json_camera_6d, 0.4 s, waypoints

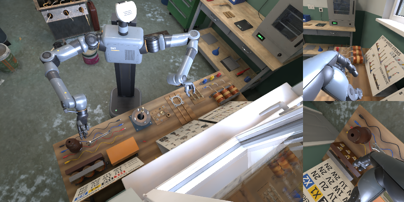R -415 211 995, 41 90 -18, -48 38 79, 96, tips 17 -13 122, 29 106 123, 6 107 125, -13 40 67. L 301 -58 1228, 36 78 51, -70 59 -40, 15, tips 17 -25 124, 25 -68 125, 6 -44 75, -13 -40 67. Base. Camera 1344, 12 -46 -88
{"right": {"position": [-0.415, 0.211, 0.995], "rotation": [-0.778, 0.237, -0.583, -0.479, 0.377, 0.793], "gripper": 0.096, "thumb": [0.017, -0.013, 0.122], "index": [0.029, 0.106, 0.123], "middle": [0.006, 0.107, 0.125], "ring": [-0.013, 0.040, 0.067]}, "left": {"position": [0.301, -0.058, 1.228], "rotation": [0.614, 0.219, -0.758, -0.703, 0.587, -0.400], "gripper": 0.015, "thumb": [0.017, -0.025, 0.124], "index": [0.025, -0.068, 0.125], "middle": [0.006, -0.044, 0.075], "ring": [-0.013, -0.040, 0.067]}, "base": [0.000, 0.000, 0.000]}

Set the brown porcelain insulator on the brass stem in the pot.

{"right": {"position": [-0.446, 0.221, 1.040], "rotation": [-0.423, 0.270, -0.865, -0.843, 0.232, 0.485], "gripper": 0.096, "thumb": [0.017, -0.013, 0.122], "index": [0.029, 0.106, 0.124], "middle": [0.006, 0.107, 0.125], "ring": [-0.013, 0.040, 0.067]}, "left": {"position": [0.300, -0.059, 1.228], "rotation": [0.614, 0.218, -0.759, -0.703, 0.587, -0.401], "gripper": 0.015, "thumb": [0.017, -0.025, 0.124], "index": [0.025, -0.068, 0.125], "middle": [0.006, -0.044, 0.075], "ring": [-0.013, -0.040, 0.066]}, "base": [0.000, 0.000, 0.000]}
